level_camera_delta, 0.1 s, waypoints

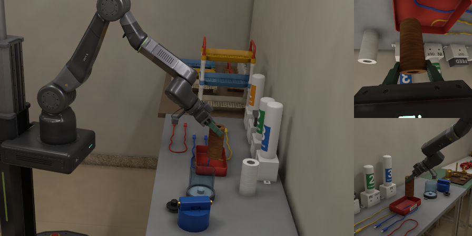R 192 724 1672, 71 69 14, -19 0 98, 57. Camera 1743, 2 38 92, 100 -6 0

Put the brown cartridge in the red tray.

R502521498500501500490
